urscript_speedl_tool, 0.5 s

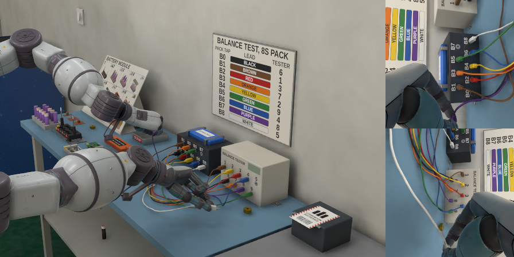R 39 689 1350, 76 61 -22, 33 -7 94, 0, tips 20 45 153, 25 71 156, 8 56 78. L -145 638 1819, 11 62 78, -99 8 8, 0, tips 20 -45 153, 24 -71 155, 9 -56 78. Base. Camera 763, 0 32 95, 100 0 0

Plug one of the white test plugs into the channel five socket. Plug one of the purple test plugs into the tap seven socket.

speedl(in_tool([-0.026, 0.063, 0.014, -0.44, 0.04, -0.34]), a=5) # right
rq_move(255) # right
set_thumb([0.000, 0.000, 0.000]) # right
set_index([0.000, 0.000, 0.000]) # right
set_middle([0.000, 0.000, 0.000]) # right
speedl(in_tool([0.041, -0.066, -0.069, 0.44, 0.04, 0.33]), a=5) # left
rq_move(255) # left
set_thumb([0.000, -0.006, -0.003]) # left
set_index([0.002, 0.010, -0.005]) # left
set_middle([0.000, 0.000, 0.000]) # left
set_base([0.000, 0.000, 0.000])
